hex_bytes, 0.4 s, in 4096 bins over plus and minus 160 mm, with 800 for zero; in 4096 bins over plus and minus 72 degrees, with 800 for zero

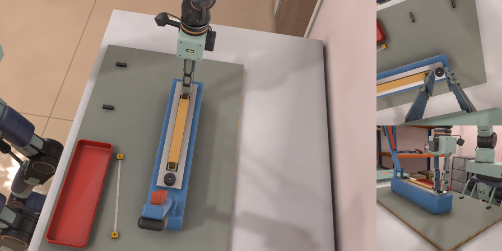R 62 855 743, 0 100 0, 16 0 99, 31. Base. Camera 988, 6 82 57, 100 -7 0

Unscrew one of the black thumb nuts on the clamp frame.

80B7FD8067FE809D57C84800800800
